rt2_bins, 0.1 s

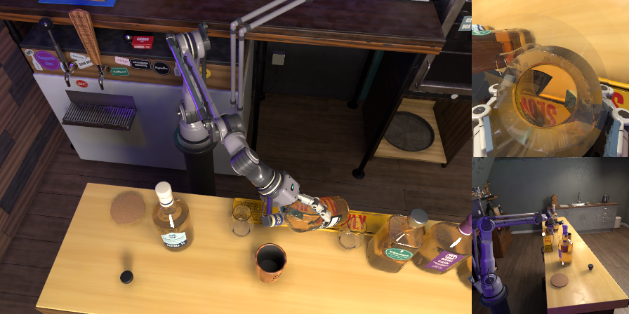R 576 -30 108, 62 40 -68, -55 -40 -74, 75. Camera 782 -432 928, -46 37 -81, 62 79 1

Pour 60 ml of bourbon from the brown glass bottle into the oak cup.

0 127 130 125 134 130 126 96
